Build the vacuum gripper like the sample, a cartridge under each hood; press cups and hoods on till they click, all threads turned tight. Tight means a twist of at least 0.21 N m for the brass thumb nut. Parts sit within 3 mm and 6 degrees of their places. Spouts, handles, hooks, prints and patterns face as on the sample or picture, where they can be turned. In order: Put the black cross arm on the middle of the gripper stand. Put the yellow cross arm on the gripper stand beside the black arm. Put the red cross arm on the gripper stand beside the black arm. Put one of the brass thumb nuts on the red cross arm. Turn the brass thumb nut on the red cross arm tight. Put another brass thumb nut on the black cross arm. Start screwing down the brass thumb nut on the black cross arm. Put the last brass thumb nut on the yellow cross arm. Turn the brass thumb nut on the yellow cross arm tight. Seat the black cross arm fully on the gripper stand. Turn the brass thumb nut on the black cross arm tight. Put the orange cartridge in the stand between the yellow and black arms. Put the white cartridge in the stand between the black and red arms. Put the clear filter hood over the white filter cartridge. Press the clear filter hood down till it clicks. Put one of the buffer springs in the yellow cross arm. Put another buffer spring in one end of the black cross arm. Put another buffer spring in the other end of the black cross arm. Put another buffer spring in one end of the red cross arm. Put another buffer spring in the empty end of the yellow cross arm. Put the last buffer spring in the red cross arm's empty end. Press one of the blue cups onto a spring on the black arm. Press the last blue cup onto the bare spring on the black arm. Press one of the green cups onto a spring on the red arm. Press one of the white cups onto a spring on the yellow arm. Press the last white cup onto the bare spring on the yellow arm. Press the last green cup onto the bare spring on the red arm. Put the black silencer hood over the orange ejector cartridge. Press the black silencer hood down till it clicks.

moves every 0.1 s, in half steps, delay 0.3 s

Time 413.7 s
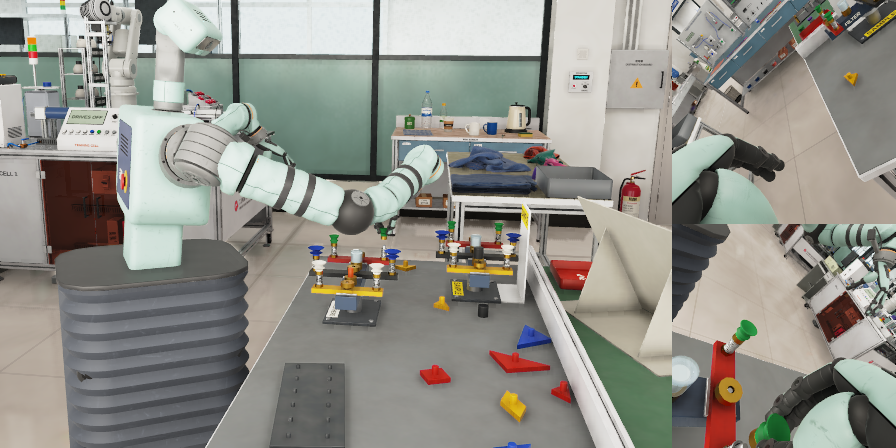C514 R533609672497600504433495574010t513528604i520551605m506550605e511582597 L458593770500600500403500478081t513510603i518411604m503410605e372586761

R498506496502500496500
R498506496
R498506496502500500500
R500506498
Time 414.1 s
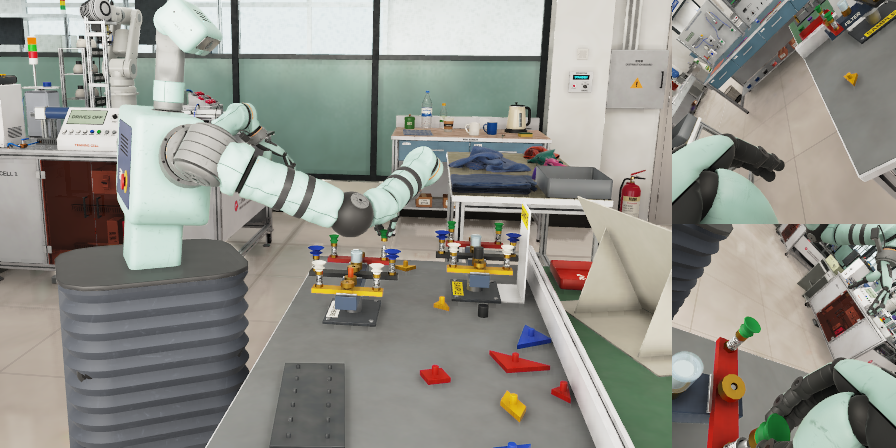C514 R533611671499600505433496574010t513528604i520551605m506550605e510583596 L458593770500600500403500478081t513510603i518411604m503410605e372586761

R500506498
R498506498
R498506496
R498506496
